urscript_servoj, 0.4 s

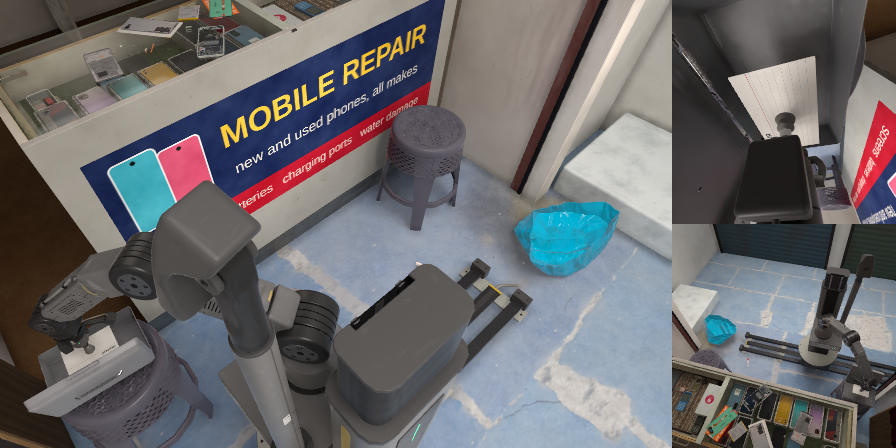R joints -37 58 8 74 -10 48 -38, 494 389 532, 0 0 -100, 100 -8 0, 0. Torso joints 204. Base. Camera -295 225 1638, 48 -41 -78, -66 -75 -1
servoj([-0.6432, 1.0199, 0.1428, 1.2934, -0.1676, 0.8436, -0.6605])
rq_move(255)
set_torso([0.204])
set_base([0.000, 0.000, 0.0000])

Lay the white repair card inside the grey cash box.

servoj([-0.6492, 1.1445, 0.1325, 1.2351, -0.1776, 0.7762, -0.6507])
